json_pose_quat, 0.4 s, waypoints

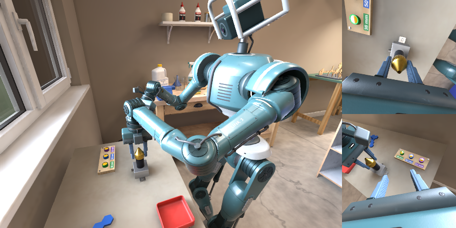R 461 -155 161, 56 47 -69, 64 -77 0, 60. L 470 15 96, 0 0 -100, -100 -1 0, 41. Base. Camera 501 592 526, -26 -88 -41, -96 29 -1
{"right": {"position": [0.461, -0.155, 0.161], "rotation": [0.135, -0.864, -0.311, -0.373], "gripper": 0.060}, "left": {"position": [0.470, 0.015, 0.096], "rotation": [0.002, -0.711, 0.704, 0.000], "gripper": 0.041}, "base": [0.000, 0.000, 0.000]}

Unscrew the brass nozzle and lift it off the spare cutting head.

{"right": {"position": [0.460, -0.156, 0.162]}, "left": {"position": [0.470, 0.015, 0.098], "rotation": [0.004, -0.393, 0.920, 0.005], "gripper": 0.053}, "base": [-0.001, 0.000, 0.000]}
